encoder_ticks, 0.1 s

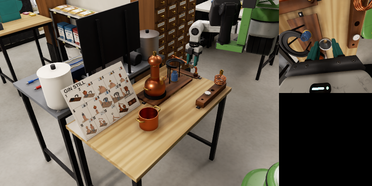R joints 88 79 -94 95 -102 85 109, 708 -296 192, 3 -1 -100, -98 21 -3, 41. Torso joints 434. Base. Camera 278 1081 921, 43 -71 -56, -87 -50 -4
3053,2942,981,3125,884,3019,3291,41,434,0,0,2048

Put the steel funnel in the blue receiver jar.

2968,2954,1010,3012,899,3014,3260,31,435,0,0,2048
